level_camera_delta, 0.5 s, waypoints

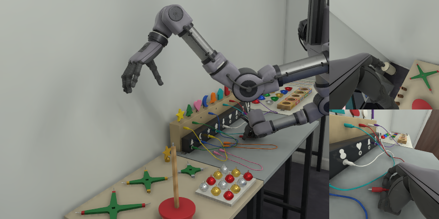R 377 808 1735, -37 89 26, 61 2 80, 6, tips 16 31 108, 22 62 110, 5 44 74, -11 40 66, -27 38 59. L -86 309 1104, 5 99 -9, 90 -1 44, 96, tips 15 12 123, 26 -105 124, 5 -106 125, -16 -106 122, -40 -102 103. Base. Camera 806, -2 34 94, 100 6 0

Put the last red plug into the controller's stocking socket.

R500504501500500499494t500504501i500495500m500500500r500500500l500500500 B500500500
